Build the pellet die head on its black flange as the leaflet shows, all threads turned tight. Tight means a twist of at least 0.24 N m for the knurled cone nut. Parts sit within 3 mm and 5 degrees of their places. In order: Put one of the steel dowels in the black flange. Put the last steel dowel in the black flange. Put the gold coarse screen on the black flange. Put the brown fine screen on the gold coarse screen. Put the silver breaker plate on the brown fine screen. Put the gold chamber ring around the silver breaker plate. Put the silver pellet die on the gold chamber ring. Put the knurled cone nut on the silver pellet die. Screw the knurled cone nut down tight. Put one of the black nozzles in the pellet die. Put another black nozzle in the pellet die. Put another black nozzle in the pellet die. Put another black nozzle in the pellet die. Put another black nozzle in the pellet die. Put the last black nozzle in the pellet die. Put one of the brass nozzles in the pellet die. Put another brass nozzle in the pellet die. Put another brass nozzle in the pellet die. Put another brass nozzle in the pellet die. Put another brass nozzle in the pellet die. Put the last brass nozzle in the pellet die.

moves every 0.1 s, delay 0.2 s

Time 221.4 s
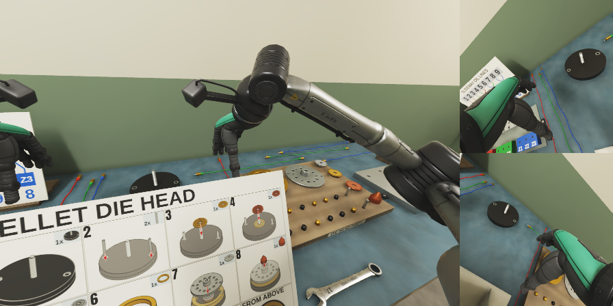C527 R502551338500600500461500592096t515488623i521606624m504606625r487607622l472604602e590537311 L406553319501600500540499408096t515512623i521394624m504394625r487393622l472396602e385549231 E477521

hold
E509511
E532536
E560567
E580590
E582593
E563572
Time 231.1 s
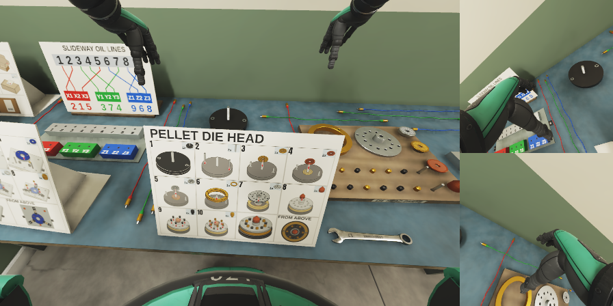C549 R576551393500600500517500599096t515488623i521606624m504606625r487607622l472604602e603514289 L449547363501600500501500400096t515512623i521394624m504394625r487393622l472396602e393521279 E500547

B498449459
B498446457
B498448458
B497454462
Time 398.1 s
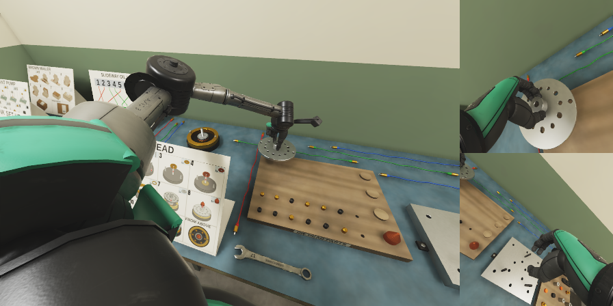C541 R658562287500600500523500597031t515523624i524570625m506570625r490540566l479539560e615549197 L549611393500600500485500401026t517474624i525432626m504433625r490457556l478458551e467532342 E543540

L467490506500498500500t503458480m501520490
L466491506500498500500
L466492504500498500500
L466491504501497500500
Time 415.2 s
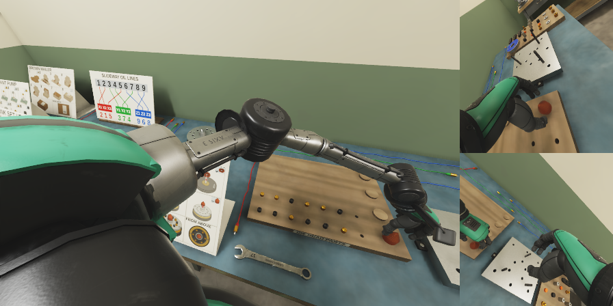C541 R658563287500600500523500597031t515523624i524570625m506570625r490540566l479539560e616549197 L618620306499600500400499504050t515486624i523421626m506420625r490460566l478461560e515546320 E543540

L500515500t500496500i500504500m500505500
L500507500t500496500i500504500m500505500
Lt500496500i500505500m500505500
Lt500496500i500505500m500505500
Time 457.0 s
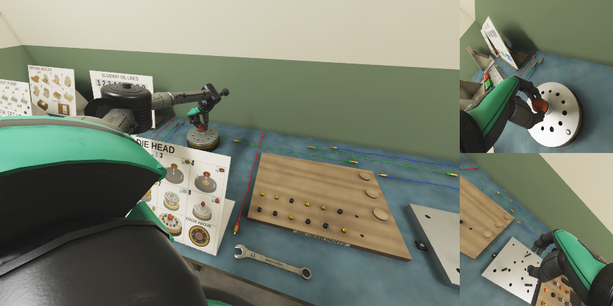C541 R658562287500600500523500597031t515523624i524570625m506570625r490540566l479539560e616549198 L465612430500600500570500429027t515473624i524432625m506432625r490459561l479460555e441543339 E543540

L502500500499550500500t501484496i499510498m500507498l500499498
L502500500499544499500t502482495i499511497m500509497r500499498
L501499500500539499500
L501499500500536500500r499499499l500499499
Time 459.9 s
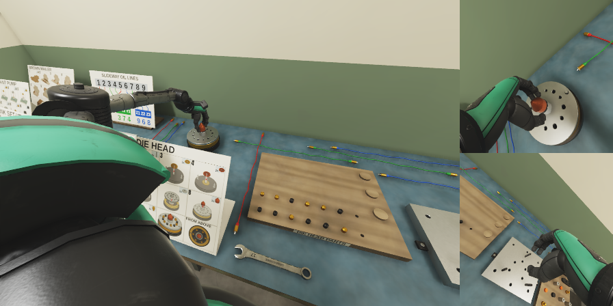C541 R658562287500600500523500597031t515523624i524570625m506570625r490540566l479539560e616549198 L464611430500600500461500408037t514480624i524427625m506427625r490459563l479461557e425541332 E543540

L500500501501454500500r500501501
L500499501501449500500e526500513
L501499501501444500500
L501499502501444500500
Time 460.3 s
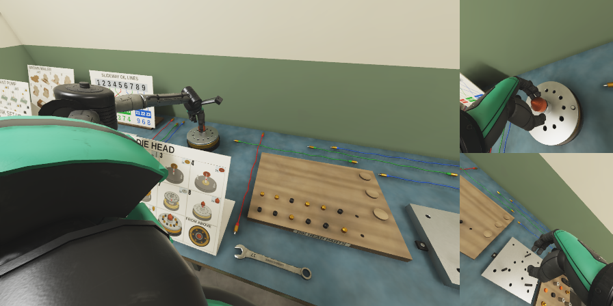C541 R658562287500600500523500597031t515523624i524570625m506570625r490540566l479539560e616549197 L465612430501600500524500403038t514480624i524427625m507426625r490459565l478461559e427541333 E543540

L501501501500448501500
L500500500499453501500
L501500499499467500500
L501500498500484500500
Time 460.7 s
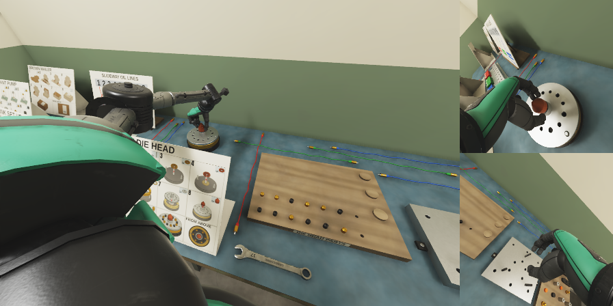C541 R658563287500600500523500597031t515523624i524570625m506570625r490540566l479539560e615549197 L465612430500600501583500445038t514480624i524427625m507426625r490460566l478461559e445543340 E543540

hold
hold
hold
hold
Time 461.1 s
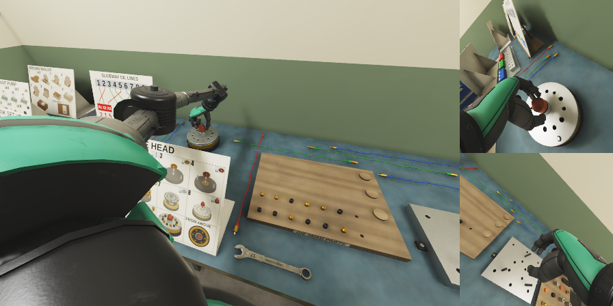C541 R658563287500600500523500597031t515523624i524570625m506570625r490540566l479539560e615549197 L465612430500600501593500464038t514480624i524427625m507426625r490460566l478461559e457545342 E543540

Lt501496500i500503500m499504500
Lt501495500i500504500m499505500
Li500504500m500505500
Lt500496500i500501500m500499500
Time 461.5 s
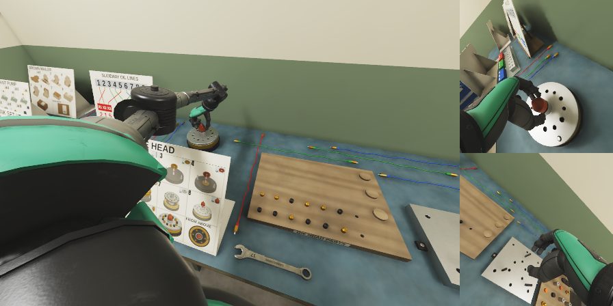C541 R658563287500600500523500597031t515523624i524570625m506570625r490540566l479539560e615549197 L465612430500600501593500464034t515478624i524428625m506428625r490460566l478461559e457546342 E543540

Lt500497500i500499500m500499500
Lt500501500i499500500m500501500
Lt500493498i499505499m500506498r500500499l500500499
Lt501486496i499508498m500509497r500500497l501500497
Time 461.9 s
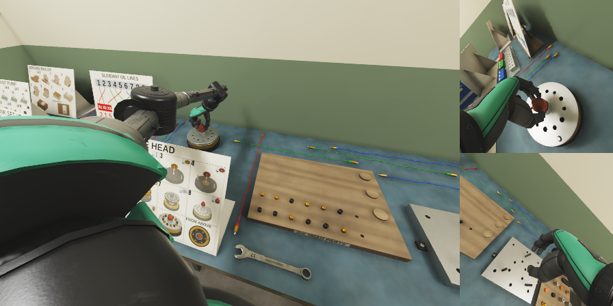C541 R658563287500600500523500597031t515523624i524570625m506570625r490540566l479539560e616549197 L465612430500600501593500464030t515474624i524429625m506429625r490460566l478461559e458546342 E543540

L500500500500505500500t501483495i499509498m500510497
L499500500499521500500i499509498r500500497
L499500500499536500500m500509497r500500497l500500498
L498500500499546500500t502484495l500500498e444488487
L499500499500553499500t502481495i499509498m500510497r500500497l500499498
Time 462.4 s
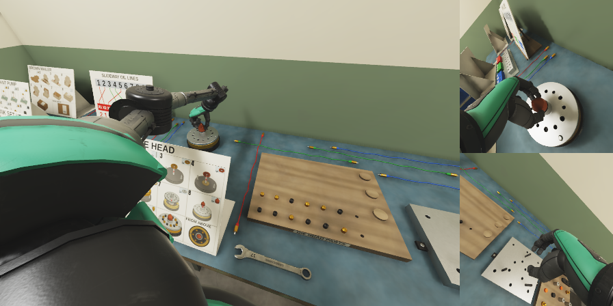C541 R658563287500600500523500597031t515523624i524570625m506570625r490540566l479539560e615549197 L465612430500600500589500454026t515472623i524431625m506431625r490460562l479461556e452545342 E543540

L500500499500556499500r500499497l501499498
L500500500500554500500l500499498
L501500500499550500500r500499498l500499498
L501500500499543500500
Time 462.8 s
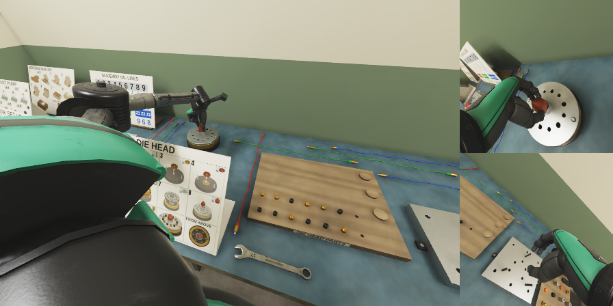C541 R658563287500600500523500597031t515523624i524570625m506570625r490540566l479539560e616549198 L465612430500600500537500407026t516472624i524431625m506431625r490460559l479460554e432541336 E543540

L501500500500538499500
L501500500500535500500r499499499l500499499
L501500500500535500500
L501500500499536500500
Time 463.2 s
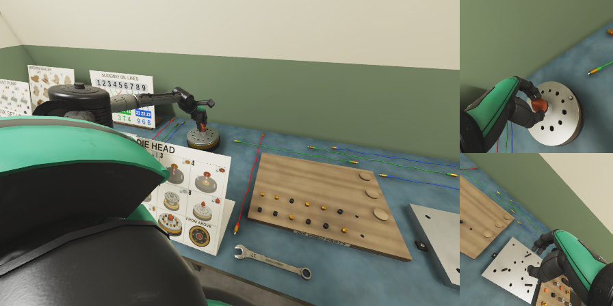C541 R658563287500600500523500597031t515523624i524570625m506570625r490540566l479539560e616549197 L464612430500600500476500403026t515472624i524431625m506431625r490459557l479459552e425541332 E543540

L501499501500537500500r500498499
L502499501500531500500
L502499500500517500500
hold
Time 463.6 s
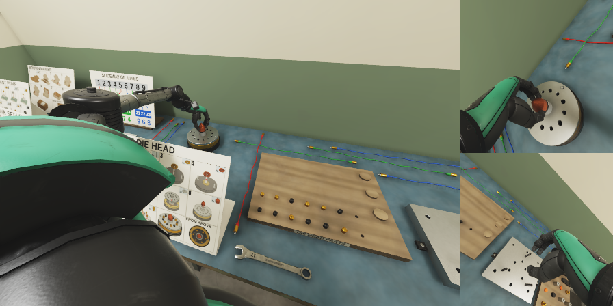C541 R658562287500600500523500597031t515523624i524570625m506570625r490540566l479539560e616549197 L464612431500600500432500426026t515473624i524432625m506432625r490458556l478458551e431544335 E543540

L501499499500501500500
hold
hold
Lt501489497i499504499m500505498
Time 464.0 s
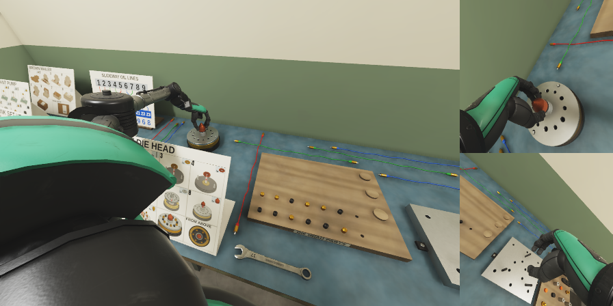C541 R658563287500600500523500597031t515523624i524570625m506570625r490540566l479539560e616549197 L464612431500600500422500437026t516473624i524432625m506432625r490457556l478458551e435546337 E543540

Lt500499500i500501500m500501500
Lt500501500i500499500m500499500
Lt500501500i500498500m500498500
Lt500501500i500497500m500498500
Lt501502500i500497500m500497500
L500500500t501503500m500497500
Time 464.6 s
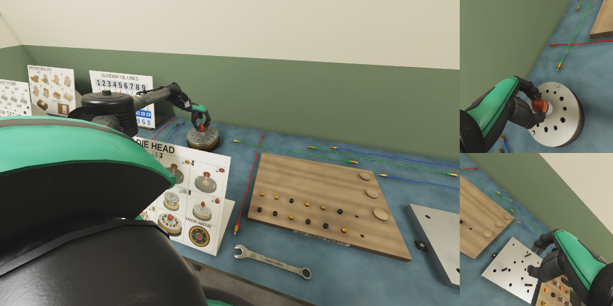C541 R658563287500600500523500597031t515523624i524570625m506570625r490540566l479539560e616549197 L465612430500600500422500438030t515476625i524431625m506430625r490457556l478458551e435546337 E543540

hold
Lt500502500r500502503l501502502
Li500499500r500501503l500501503
L499499500500493500500t499501500r500502506l501502505
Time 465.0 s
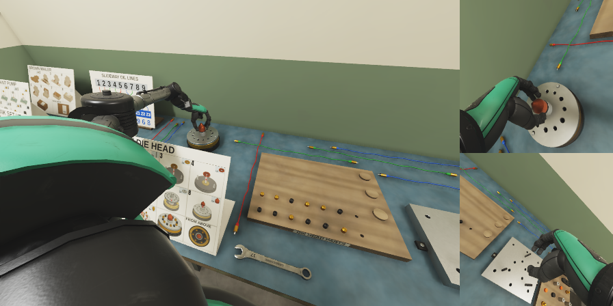C541 R658563287500600500523500597031t515523624i524570625m506570625r490540566l479539560e616549197 L465612430500600500422500438036t516479625i524428625m506427625r490457556l478458551e435546337 E543540

L499500499500480500500r500501503l500501503
L499500498501469500500
L500499498501465500500r500500502l500500502
L501499498501464499500
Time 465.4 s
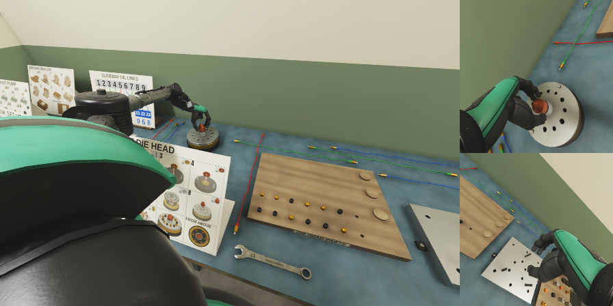C541 R658563287500600500523500597031t515523624i524570625m506570625r490540566l479539560e615549197 L464612430500600500430500429037t515480625i524427625m506427625r490459561l479460556e431544335 E543540

L502500499500464499500r500500502
L501500500500464499500r500500502l500500502
L500500501500459500500r500500502
L500499501501454500500
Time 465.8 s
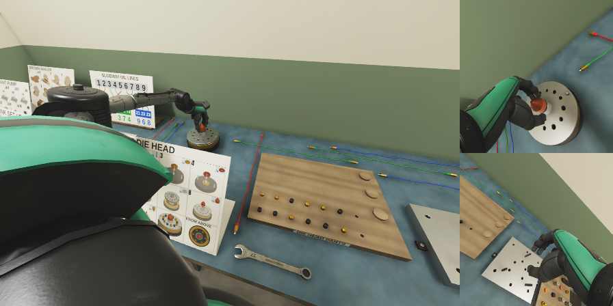C541 R658563287500600500523500597031t515523624i524570625m506570625r490540566l479539560e616549198 L465612430500600500472500404038t515480625i524427625m506426625r490459563l478460557e425541332 E543540

L501499501501449500500r500501501e526502513
L500499501501444500500r500501501l501501501
L500499501501444501500
L501501501500448501500
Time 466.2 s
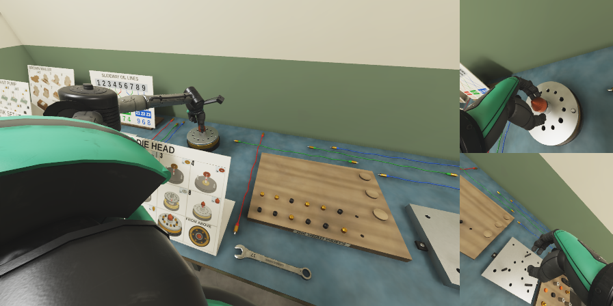C541 R658563287500600500523500597031t515523624i524570625m506570625r490540566l479539560e616549197 L465612430501600500524500403038t515480625i524427625m506427625r490459565l478460559e430542335 E543540

L501501501500453500500
L501501499500467500500
hold
L499500498499496501500
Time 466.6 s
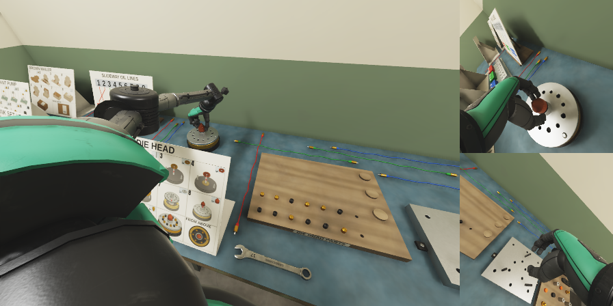C541 R658563287500600500523500597031t515523624i524570625m506570625r490540566l479539560e616549197 L465612430501600501583500445038t515480625i524427625m506427625r490460566l479461560e451545341 E543540

hold
hold
Lt500498500m500501500
Lt500494500i500504501m500505500
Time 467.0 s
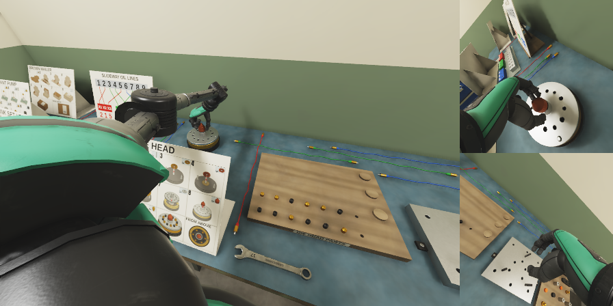C541 R658563287500600500523500597031t515523624i524570625m506570625r490540566l479539560e616549197 L465612430500600501593500464038t515480625i524427625m506427625r490460566l479461560e458547342 E543540

Lm500505500
Lt500495500i500505500m500505500
Lt500495500i500502500m500500499
Lt500498499i500503499m500502499
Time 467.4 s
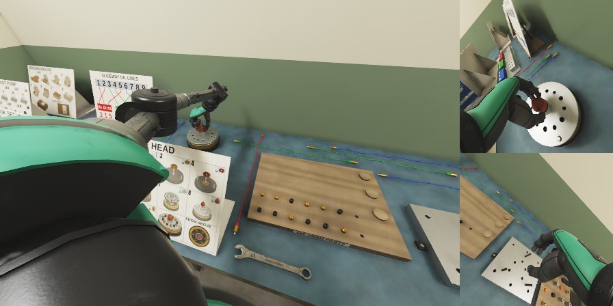C541 R658563287500600500523500597031t515523624i524570625m506570625r490540566l479539560e615549197 L465613430500600500593500464031t515475625i524429626m506430626r490460566l479461560e458547342 E543540

Lt501490497i499507498m500505498r500500499l500500498
Lt501482494i498511497m500510497r500500497
Lt502479494i498513497m500511497l501500497
L500499500500512500500r500500497
L499499500500529500500r500500497l501499497e454489495
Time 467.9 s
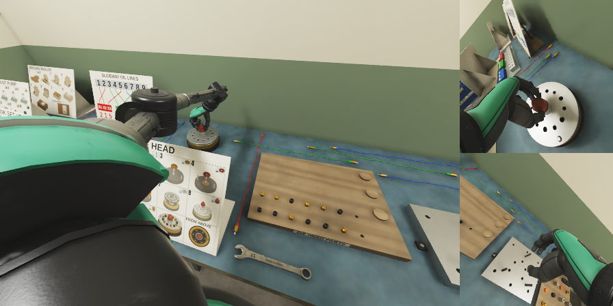C541 R658563287500600500523500597031t515523624i524570625m506570625r490540566l479539560e616549197 L465613430500600500593500464026t515473624i524431625m506431625r490460565l479461558e458547342 E543540

L499499500500542499500r500500497
L499499499499550499500r500500497l500500498
L500499500499555500500r500500497l500500498
L500499499499555500500
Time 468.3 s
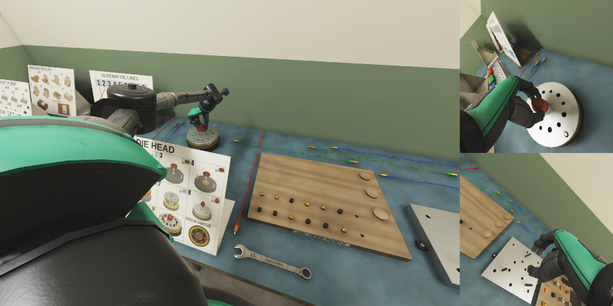C541 R658563287500600500523500597031t515523624i524570625m506570625r490540566l479539560e615549197 L465612430500600501581501441026t515473624i524432626m506432625r490460561l479461556e444543340 E543540

L501499499499552499500r500499498l500499498
L501499499500547499500
L501499499500541499500
L501499500500537500500r499499499l500499499
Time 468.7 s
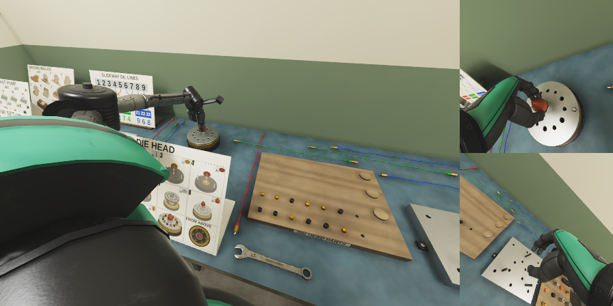C541 R658562287500600500523500597031t515523624i524570625m506570625r490540566l479539560e616549197 L464612430500600500511500401026t515472624i524432626m506432625r491460558l479460553e427541333 E543540

L501499500499536500500
L501499500499536500500
L501499500499536500500r500498499l500499499
L501498500500534500500
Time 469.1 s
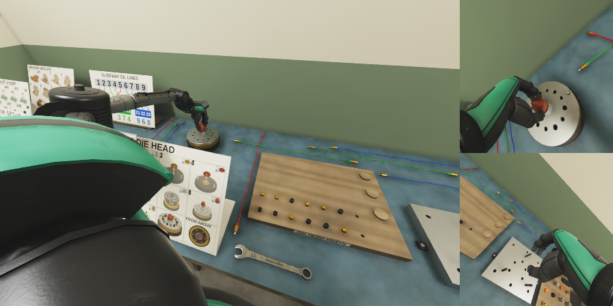C541 R658562287500600500523500597031t515523624i524570625m506570625r490540566l479539560e616549197 L464612430500600500463500407026t515473624i524432626m506432625r490459557l478459552e426542332 E543540

L502498499500523499500
hold
L502498499500502500500
hold
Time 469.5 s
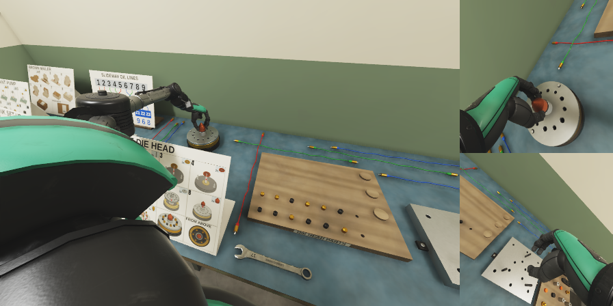C541 R658562287500600500523500597031t515523624i524570625m506570625r490540566l479539560e616549197 L464612430501600500423501436026t515473624i524432626m506432625r490457556l478458551e434546336 E543540

Lt502484495i499508498m500507497
Lt501494499i500503499m500502499
Lt500501500i500499500m500499500
Lt500501500i500498500
Lt500501500i500498500m500498500
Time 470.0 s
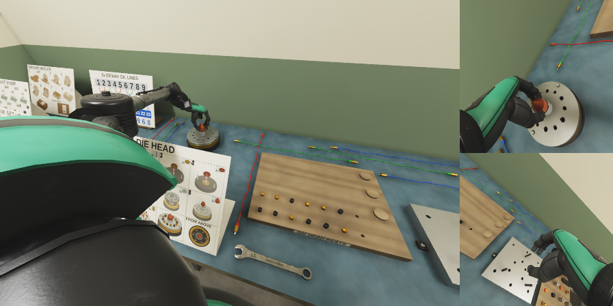C541 R658562287500600500523500597031t515523624i524570625m506570625r490540566l479539560e616549197 L465612430501600500422501437027t515474625i524432626m506432625r490457556l478458551e435546336 E543540

L500499499t501501500i500497500m500497500
Lt501504500i500495500m500495500r500501501l500501501
Lt501504499i500497500m500497500r500501502
Lr500502506l501502505
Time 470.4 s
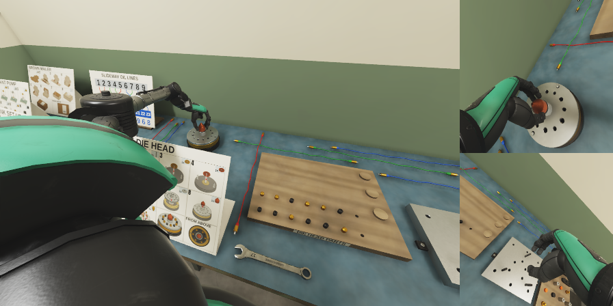C541 R658562287500600500523500597031t515523624i524570625m506570625r490540566l479539560e616549198 L465611430501600500422501437032t514477625i524430626m506430625r490457556l478458551e435546337 E543540

Lt500501500r500501504l501501503
L499500500500498500500r500502504l501501506
L499500500500486501500t500499500r500502503e485490493
L499500499500473501500r500501503l500501504
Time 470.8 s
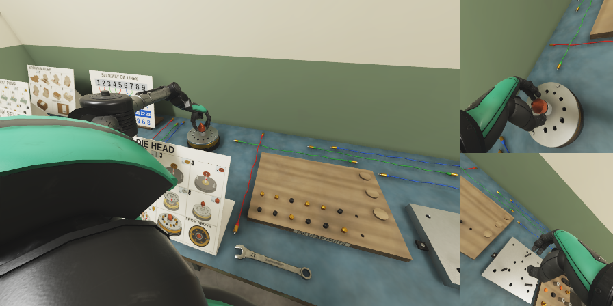C541 R658562287500600500523500597031t515523624i524570625m506570625r490540566l479539560e616549197 L465611430501600500422501437039t515481624i524427626m506427625r490459561l478460555e435546336 E543540

L499500497501466500500r500500502
L501500497501465499500
L501500499501465499500r500499501
L501499500500464499500r500499501
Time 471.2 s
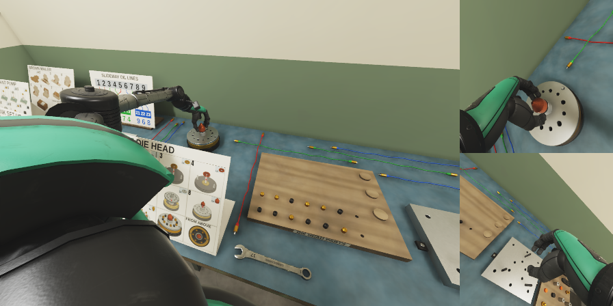C541 R658562287500600500523500597031t515523624i524570625m506570625r490540566l479539560e616549197 L464612430499600500445499417038t515480624i524427626m506427625r490461564l478461559e427542333 E543540

L501500500500462499500r500499501
L501499500501457500500r500500501
L500499501501452500500
L500499501501447500500e532503516
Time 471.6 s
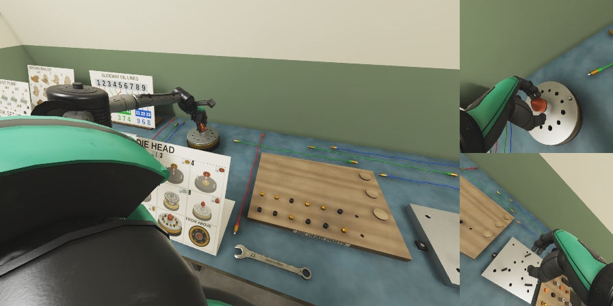C541 R658563287500600500523500597031t515523624i524570625m506570625r490540566l479539560e616549197 L464612430501600500492500400038t515479624i524427626m506426625r490460565l478461559e425540332 E543540

L500501501500443500500
L501500501500446501500
L501501501500451501500
L501501500500459501500
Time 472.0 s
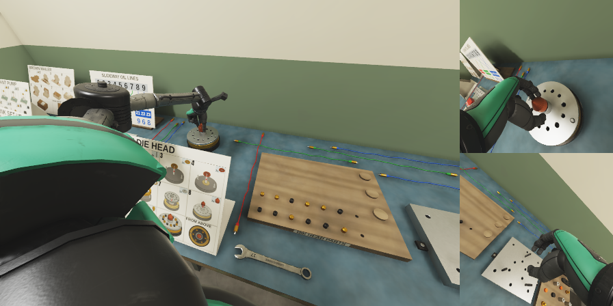C541 R658562287500600500523500597031t515523624i524570625m506570625r490540566l479539560e616549198 L465612430501600501551500414038t515479624i524427626m506426625r490460566l478461559e436542338 E543540

L501501499499475500500
L500500498
hold
L499500499500500500500
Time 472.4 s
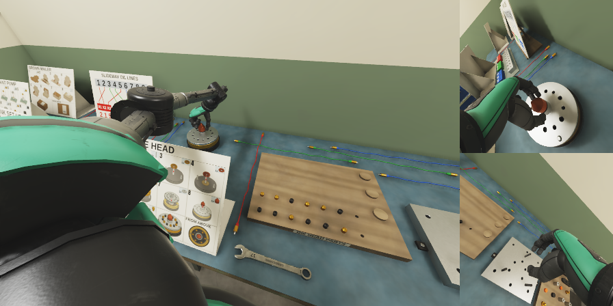C541 R658563287500600500523500597031t515523624i524570625m506570625r490540566l479539560e615549197 L465613430501600501593500463038t515480624i524427626m506426625r490460566l478461559e457546342 E543540

hold
hold
Lt500497500i500505500m500504500
Lt500496500i500506500m500505500
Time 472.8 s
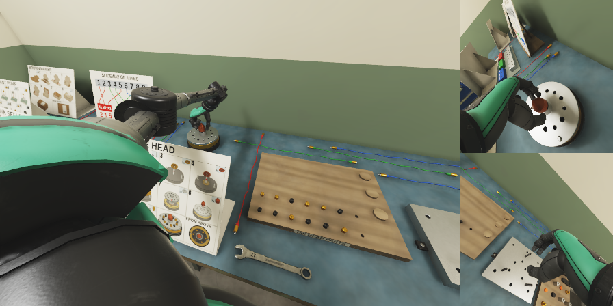C541 R658562287500600500523500597031t515523624i524570625m506570625r490540566l479539560e616549198 L465613430501600500593500464038t515480624i524427626m506426625r490460566l478461559e458546342 E543540

Lt500496500i500506500m500505500
Lt500496501i499500500m500501500
Lt500497500
Lt500499500m500499500
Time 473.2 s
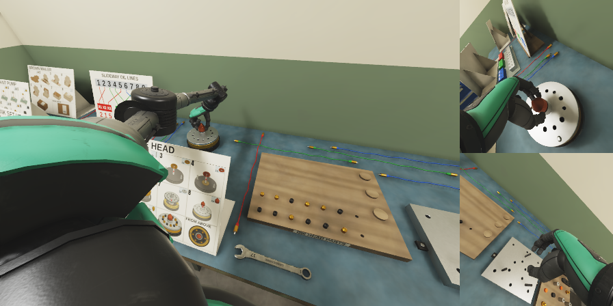C541 R658563287500600500523500597031t515523624i524570625m506570625r490540566l479539560e615549197 L465613430500600500593500464032t515477624i524430626m506430626r490460566l478461559e458546342 E543540

Lt500495499i500507499m500505499
Lt501487496i499511497m500509497r500500497l501499498
Lt502480494i499514497m500512496
Lr500500497l501500497
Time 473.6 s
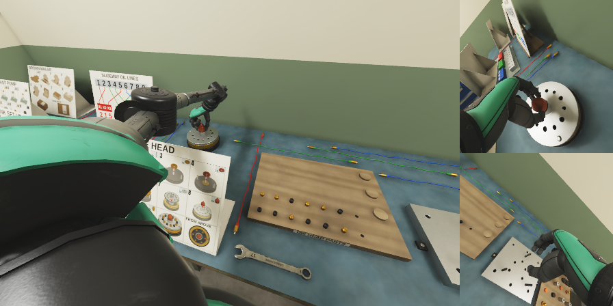C541 R658563287500600500523500597031t515523624i524570625m506570625r490540566l479539560e616549197 L465613430501600500593500464030t515474624i524429626m506429626r490460566l478461559e458546342 E543540

L501499500500505500500t501480494r500500497l500500498
L500499500500521500500i498512497r500500497l500500498
L500498500500536500500r500500497l500500498e449486493
L499498499500546500500
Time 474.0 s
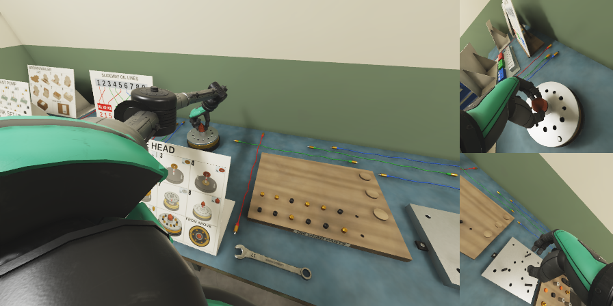C541 R658562287500600500523500597031t515523624i524570625m506570625r490540566l479539560e616549197 L465613430501600500593500464026t516473624i525432626m506432625r490460563l479460557e457546342 E543540

L499499499499553500500t503480494r500499497l500499498
L500498499499556500500
L501498499500554499500l500499498
L501499499500549499500r499499498l500499498
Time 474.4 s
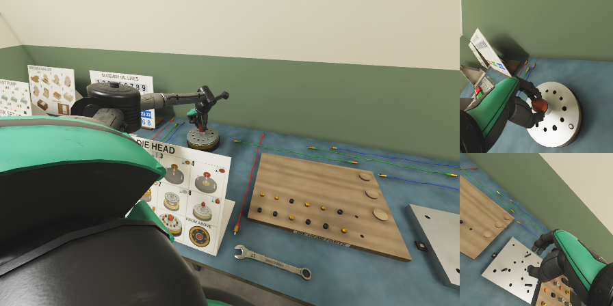C541 R658563287500600500523500597031t515523624i524570625m506570625r490540566l479539560e616549197 L465613430500600500555500416026t515473624i524432626m506432625r490460559l479460554e436542337 E543540

L501498499500543499500
L501498499499538500500
L501498499499536500500r500498499
L501498499500535500500
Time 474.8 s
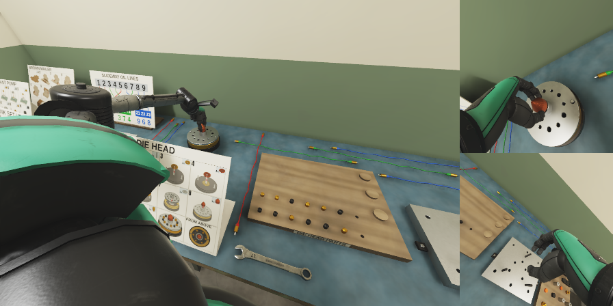C541 R658563287500600500523500597031t515523624i524570625m506570625r490540566l479539560e616549197 L464613430500600500488500401025t515473624i524432626m506432625r490459557l478459552e426541332 E543540

L501498500500535500500
L501497500499536500500
L502498500499530499500
L502498499500517499500
